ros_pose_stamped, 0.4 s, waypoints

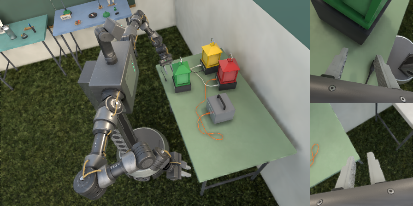R 456 -521 407, 62 2 -79, 0 -100 -2, 23. L 317 454 85, 32 -56 -77, -84 -54 5, 50. Base. Camera 448 -825 1374, -15 58 -80, 99 8 -13
right_pose: {position: {x: 0.4558, y: -0.5214, z: 0.4068}, orientation: {x: -0.945, y: 0.003, z: -0.327, w: 0.012}}
right_gripper: {position: 0.0232}
left_pose: {position: {x: 0.3172, y: 0.4541, z: 0.0845}, orientation: {x: 0.831, y: -0.440, z: 0.287, w: 0.183}}
left_gripper: {position: 0.0496}
base: {forward: 0.0000, left: 0.0000, turn_left: 0.000}

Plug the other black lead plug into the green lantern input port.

right_pose: {position: {x: 0.4558, y: -0.5215, z: 0.4068}, orientation: {x: -0.945, y: 0.003, z: -0.327, w: 0.011}}
left_pose: {position: {x: 0.2704, y: 0.4416, z: 0.0755}, orientation: {x: 0.774, y: -0.542, z: 0.267, w: 0.188}}
